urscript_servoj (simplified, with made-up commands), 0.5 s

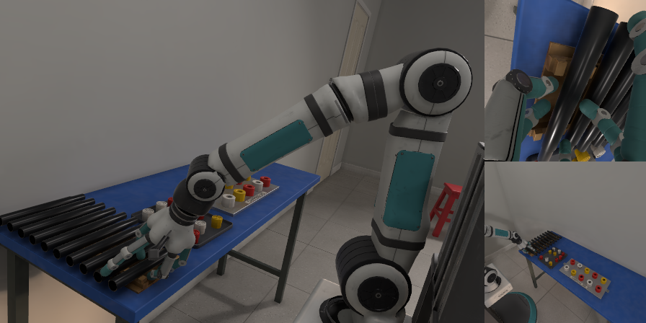R joints -20 -6 137 -18 27 70, 480 119 33, 42 1 -91, 74 -58 34, 76, tips 0 -27 147, 97 -32 140, 16 21 147, -50 68 147, -26 -9 147. Torso joints 424. Base. Camera 46 652 475, 42 -87 -26, -87 -47 17
servoj([-0.3524, -0.1037, 2.3843, -0.3081, 0.4652, 1.2139])
rq_move(133)
set_thumb([0.000, -0.027, 0.147])
set_index([0.097, -0.032, 0.140])
set_middle([0.016, 0.021, 0.147])
set_ring([-0.050, 0.068, 0.147])
set_little([-0.026, -0.009, 0.147])
set_torso([0.424])
set_base([0.000, 0.000, 0.0000])

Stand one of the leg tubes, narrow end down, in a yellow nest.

servoj([-0.3524, -0.1038, 2.3852, -0.3095, 0.4637, 1.2156])
rq_move(151)
set_thumb([0.000, -0.018, 0.147])
set_middle([0.011, 0.014, 0.147])
set_little([-0.018, -0.006, 0.146])
set_base([0.000, 0.000, 0.0003])
